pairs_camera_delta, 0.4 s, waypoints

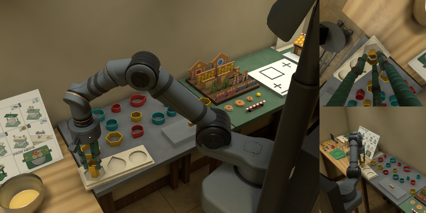R -245 207 1170, 3 80 60, -89 29 -35, 37. Base. Camera 944, -2 -79 -61

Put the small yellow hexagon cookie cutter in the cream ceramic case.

position x=+1 y=+12 z=+10 rotation rx=+0.0 ry=+0.0 rz=-0.1 grip=-3 | base forward=+0 left=-1 turn_left=+0.0
